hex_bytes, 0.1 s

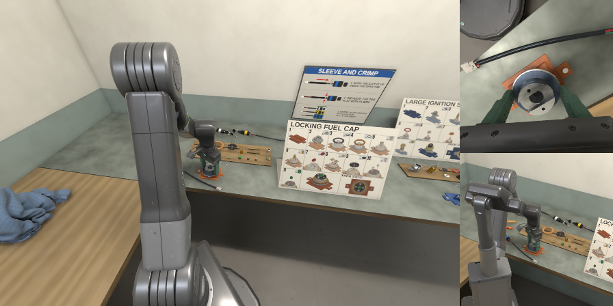R -95 610 571, 0 100 0, -78 0 63, 74. Camera 643, 0 67 75, 100 0 0

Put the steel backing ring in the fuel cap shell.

8048088068008008003BD
